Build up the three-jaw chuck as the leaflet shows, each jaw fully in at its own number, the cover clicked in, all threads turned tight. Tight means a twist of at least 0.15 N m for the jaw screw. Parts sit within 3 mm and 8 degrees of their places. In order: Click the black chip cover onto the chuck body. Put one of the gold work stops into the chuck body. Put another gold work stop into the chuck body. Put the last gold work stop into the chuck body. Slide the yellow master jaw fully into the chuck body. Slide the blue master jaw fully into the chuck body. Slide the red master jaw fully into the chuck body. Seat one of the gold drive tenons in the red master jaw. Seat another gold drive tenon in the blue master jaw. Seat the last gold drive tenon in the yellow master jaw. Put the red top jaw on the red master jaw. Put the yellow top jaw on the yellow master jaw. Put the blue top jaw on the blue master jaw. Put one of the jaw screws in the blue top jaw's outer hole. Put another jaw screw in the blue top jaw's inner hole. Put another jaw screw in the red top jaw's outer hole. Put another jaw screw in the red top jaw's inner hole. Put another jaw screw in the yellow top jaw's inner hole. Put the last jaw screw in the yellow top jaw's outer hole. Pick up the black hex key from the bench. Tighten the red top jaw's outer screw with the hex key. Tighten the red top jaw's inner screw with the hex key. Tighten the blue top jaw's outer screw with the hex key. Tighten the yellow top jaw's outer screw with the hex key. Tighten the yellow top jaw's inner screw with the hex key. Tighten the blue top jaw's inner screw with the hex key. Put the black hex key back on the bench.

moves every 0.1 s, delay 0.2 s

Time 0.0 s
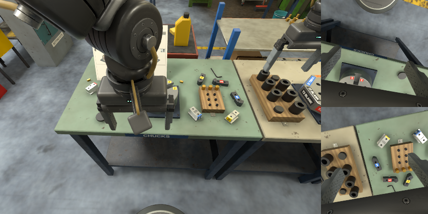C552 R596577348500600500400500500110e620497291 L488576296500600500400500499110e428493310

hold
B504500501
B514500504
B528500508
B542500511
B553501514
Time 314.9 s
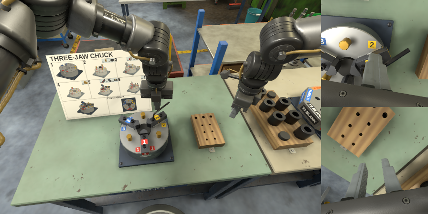C552 R568621338500600500550500587025e615523310 L498625345500600500600500496000e447521323

L465500456500495500500
L449500481500495500500
L444500509500496500500
L459500535499496500500e464499501
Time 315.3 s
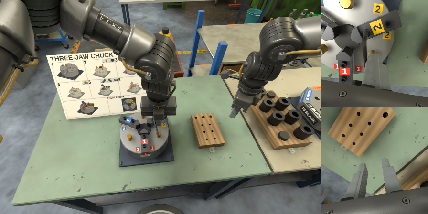C552 R568621338500600500550500587025e615523311 L494625327500600501600500503000e447519323

L483501552499496500500e489505502
L513500552500496500500e518509503
L539500539500496500500e541512502
L554500514500496500500
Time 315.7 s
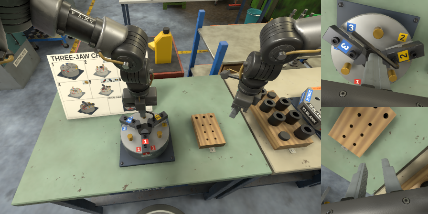C552 R568621338500600500550499587025e616523311 L482625341500600500600500508000e434518324

L554500485500495500500
L536500460501496500500
L510500445501496500500
L481500448501496500500
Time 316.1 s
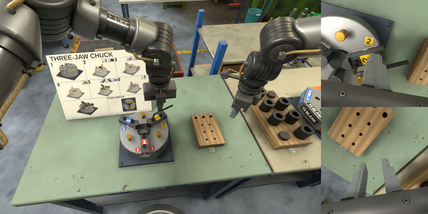C552 R568621338500600500550500587025e614523310 L501625341500600500599500515000e450522323

L457500464500495500500e461492503
L446500493500495500500e453492502
L447501521499495500500e453496501
L468501543499496500500
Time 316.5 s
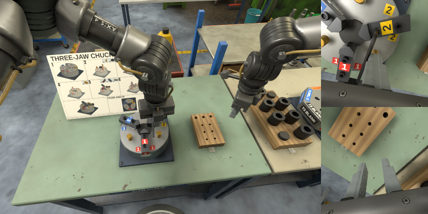C552 R568621338500600500550500587025e615523311 L489625327500600501598500521000e439520324

L494500555499496500500
L523500549500496500500
L547500530500496500500
L556500501501496500500
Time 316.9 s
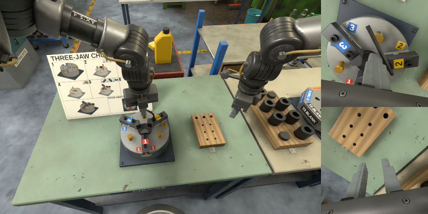C552 R568621338500600500550499587025e616523310 L485625345500600500597500526000e436522325

L550500473501496500500e541501495
L526500453501496500500e519496496
L499500443500496500500
L470500454500495500500
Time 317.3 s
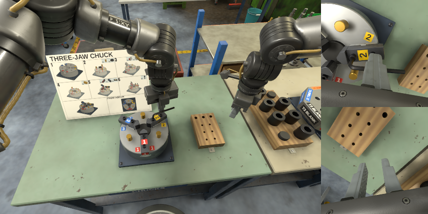C552 R568621338500600500550500587025e615523310 L502625338500600500595500531000e450523324

L449500475500495500500
L445500505500495500500
L454500532499496500500
L478500549499496500500
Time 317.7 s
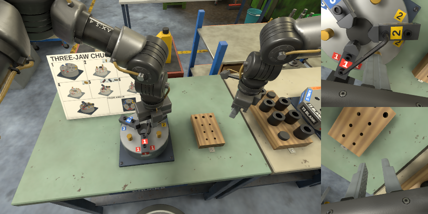C552 R568621338500600500550500587025e615523311 L487625328500600501593500537000e436522325

L507500554499496500500e514504501
L535501541500496500500e540506501
L554500520501496501500e553508499
L555500490501496500500e546508498
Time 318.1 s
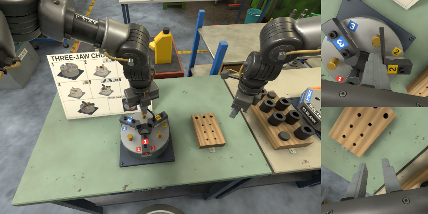C552 R568621338500600500550499587025e616523310 L486625346500600500591500542000e437524325

L543500463501495500500e531504497
L520500451e511499498
L500500454e496498500
L489500470e489497501
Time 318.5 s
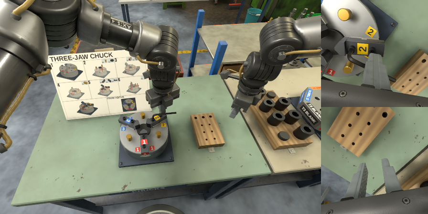C552 R568621338500600500550500587025e615523311 L502626336500600501588500547000e450526324

L492500486
L498500496
hold
hold
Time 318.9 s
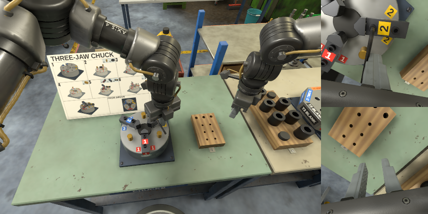C552 R568621338500600500550500587025e616523311 L501626329500600501588499547000e448525325

hold
hold
hold
hold
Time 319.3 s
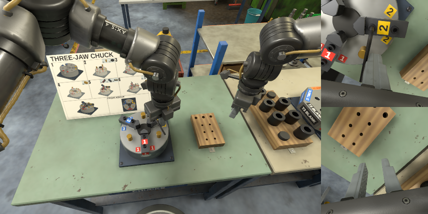C552 R568621338500600500550500587025e615523311 L500626329500600501588500547000e447525325

L507497504
L512493506500500500518
L510486505
L501482502
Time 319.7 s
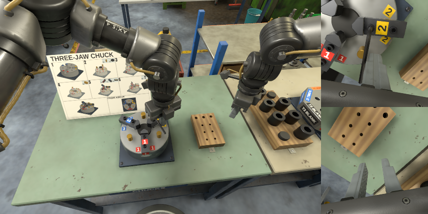C552 R568621338500600500550500587025e615523311 L502625330500600501588500547000e449525324

L486486506501500501500
L474493511503500502500
L470501514504500502500
L475504513503500502500
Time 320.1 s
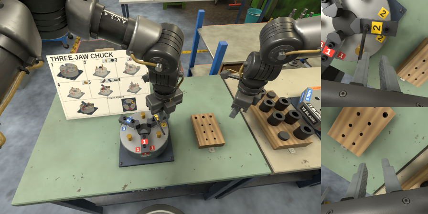C552 R568621338500600500550500587025e615523311 L500620332499600501588500547018e448521324

L485510508
L495514503
L500516500
L500514500e503508502
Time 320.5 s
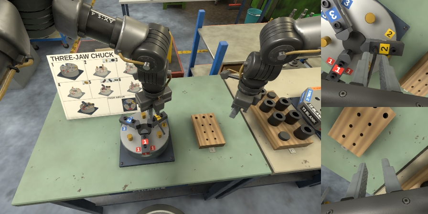C552 R568621338500600500550500587025e615523311 L492623336497600505588500547018e442522325

Le502504501
L500503500
hold
hold
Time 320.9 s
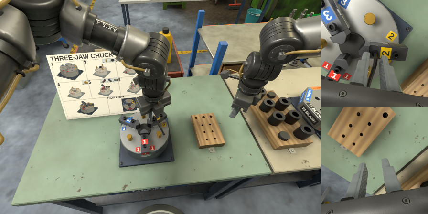C552 R568621338500600500550500587025e615523310 L492627336497600505588501547018e443525325

L500500499
hold
L500500500500500500482
hold
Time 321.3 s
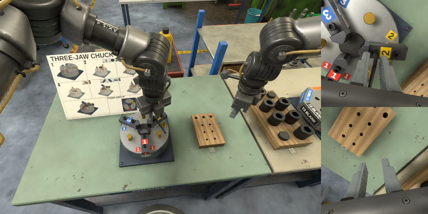C552 R568621338500600500550500587025e615523311 L492627336497600505588501547018e443525325

hold
hold
L499500499500501500500
L499500500498513499500
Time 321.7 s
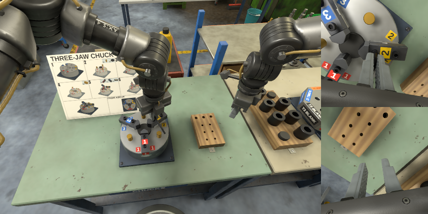C552 R568621338500600500550500587025e615523311 L492627336497600505588501547005e443525325

L498501500496528498500
L497501500496538499500
L497502500497541499500e499493498
L497502500497541500500
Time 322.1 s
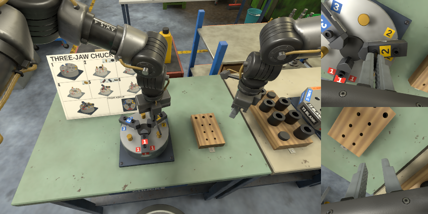C552 R568621338500600500550500587025e615523311 L492627336499600502598500519005e441524325

L497502500498542501500
L498502501499542501500
L498502501500542501500
L498502501499542500500e507491496
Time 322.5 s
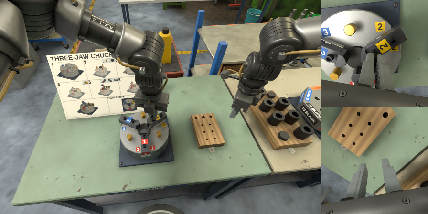C552 R568621338500600500550500587025e615523311 L491627336500600501594501465005e442521324

L498502501499540500500
L499502501499529500500
hold
hold
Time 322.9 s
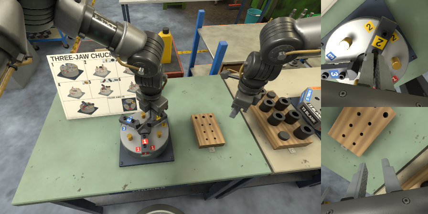C552 R568621338500600501550500587025e615523311 L491627336499600501567501426006e444517323

hold
L499500500500489499500
L499499500500477499500
L498495499500480500500
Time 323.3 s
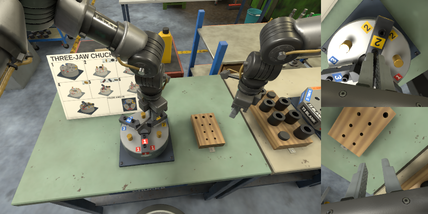C552 R568621338500600501550500587025e615523311 L491627336499600501568501427006e445517323

L497490499500490500500
L491488498
L483488498500501500500
L472491497500503500500
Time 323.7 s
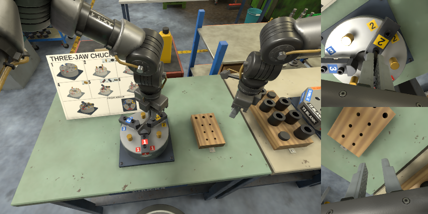C552 R568621338500600500550500587025e615523310 L490624336500600500581501441005e442516322

L464494497499503500500
L464496496499503500500
L469496496500503500500
L477497497e476500498
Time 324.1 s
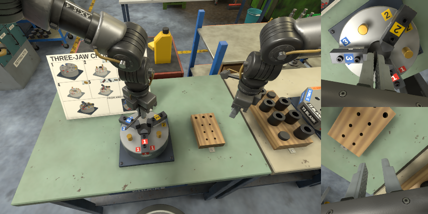C552 R568621338500600500550500587025e615523310 L479621335500600500579500438005e434514322

L484498498500502500500e480504500
L492499499
hold
L499500500
